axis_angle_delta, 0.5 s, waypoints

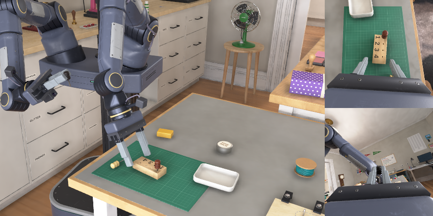R 537 165 1017, 5 86 50, 97 8 -24, 15. L 549 395 810, 16 45 -88, 95 -32 0, 64. Camera 1397 751 1376, -86 -29 -41, -33 94 2

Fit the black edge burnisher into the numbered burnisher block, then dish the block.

right position: 0.0 0.0 0.0; gripper: 0.0
left position: 0.1 0.1 -0.9; rotation: -0.98 -0.03 -0.21 0.1
